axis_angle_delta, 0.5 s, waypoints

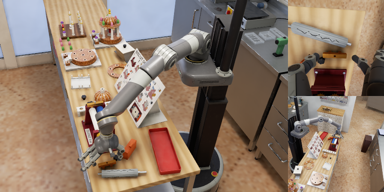R 603 504 67, 2 0 -100, 98 20 2, 103, tips 0 -65 176, 30 121 161, 0 62 178, -30 123 158. Base. Camera 625 1538 1333, -14 -76 -64, -99 13 5

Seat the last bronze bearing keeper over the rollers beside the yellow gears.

position: 0.1 -1.1 -2.0; rotation: 0.21 -0.69 0.70 0.7; thumb: 0.0 0.1 0.0; index: 0.0 0.2 -0.2; middle: 0.0 0.0 0.0; ring: 0.0 0.2 -0.2
base: 0.0 0.0 -0.1
